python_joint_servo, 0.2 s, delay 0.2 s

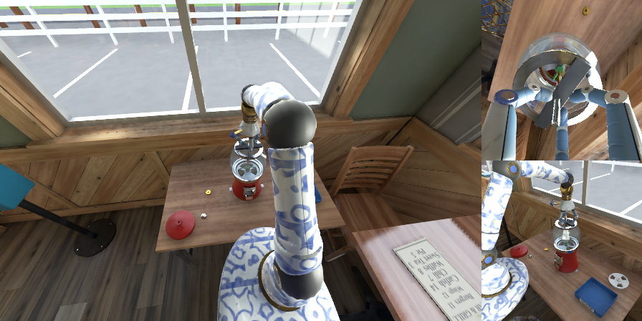R joints -8 29 -6 85 3 67 1, 563 37 355, 0 0 -100, 100 2 0, 27, tips 0 -23 134, 18 11 133, -18 11 133. Torso joints 581. Base. Head -7 49. Camera 17 142 883, 66 -8 -75, -12 -99 0
arm.servo_j([-0.145, 0.497, -0.103, 1.479, 0.055, 1.163, 0.017])
arm.gripper.move(0.027)
arm.move_thumb(0.000, -0.023, 0.134)
arm.move_index(0.018, 0.011, 0.133)
arm.move_middle(-0.018, 0.011, 0.133)
torso.move(0.581)
base.move(0.000, 0.000, 0.000)
head.move(-0.121, 0.849)

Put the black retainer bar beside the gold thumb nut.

arm.servo_j([-0.145, 0.498, -0.103, 1.478, 0.055, 1.163, 0.017])
arm.gripper.move(0.011)
arm.move_thumb(0.000, -0.020, 0.130)
arm.move_index(0.014, 0.008, 0.129)
arm.move_middle(-0.015, 0.008, 0.129)
